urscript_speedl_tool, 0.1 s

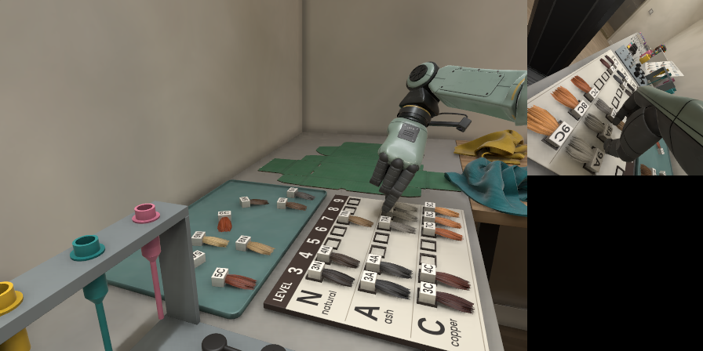R 252 298 702, -26 96 12, -43 0 -90, 18, tips 19 31 148, 20 83 150, 8 53 83, -14 49 74. Base. Camera 1149, -1 32 95, 100 3 0

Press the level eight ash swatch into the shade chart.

speedl(in_tool([0.027, -0.092, -0.003, 0.28, 0.01, -0.09]), a=5)
rq_move(215)
set_thumb([0.000, 0.000, 0.000])
set_index([0.000, 0.000, 0.000])
set_middle([0.000, -0.002, 0.011])
set_ring([0.000, 0.000, 0.000])
set_base([0.000, 0.000, 0.00])
